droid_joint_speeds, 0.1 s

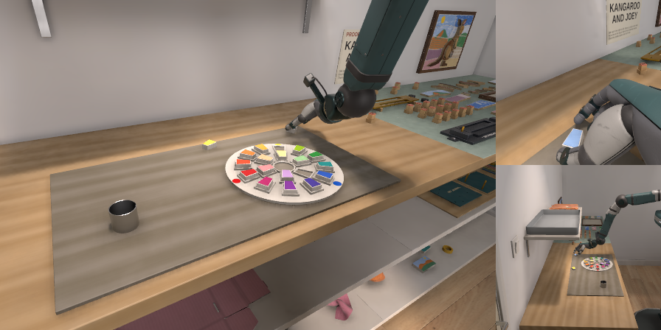R joints 17 91 70 -40 60, 728 -161 31, 66 35 -67, 49 -87 3, 24, tips 15 20 124, 15 74 125, 6 43 74. Torso joints 859. Base. Camera 134 352 318, 74 -46 -48, -51 -86 4

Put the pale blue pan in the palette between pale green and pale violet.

[0.00, 0.07, -0.09, 0.02, 0.00, 0.82, 0.000, 0.000, 0.000, 0.000, 0.000, 0.000, 0.000, 0.000, 0.000, 0.000, 0.000, 0.000, 0.00]
